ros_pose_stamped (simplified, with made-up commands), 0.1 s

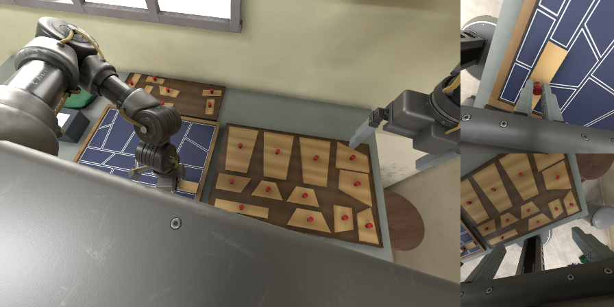R 370 -210 361, 0 1 -100, -8 -100 -1, 110. L 277 256 50, 0 0 -100, 94 33 0, 15. Base. Camera 111 19 703, 44 14 -89, 30 -96 0
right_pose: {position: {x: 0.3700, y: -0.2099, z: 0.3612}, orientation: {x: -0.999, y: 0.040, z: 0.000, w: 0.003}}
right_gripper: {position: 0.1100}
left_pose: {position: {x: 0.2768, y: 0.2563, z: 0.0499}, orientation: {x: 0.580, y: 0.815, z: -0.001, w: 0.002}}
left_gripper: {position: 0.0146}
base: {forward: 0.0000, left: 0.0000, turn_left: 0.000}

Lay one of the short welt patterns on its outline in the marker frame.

right_pose: {position: {x: 0.3700, y: -0.2098, z: 0.3612}, orientation: {x: -0.999, y: 0.040, z: 0.000, w: 0.002}}
left_pose: {position: {x: 0.2776, y: 0.2565, z: 0.0451}, orientation: {x: 0.580, y: 0.815, z: -0.001, w: 0.002}}
left_gripper: {position: 0.0087}
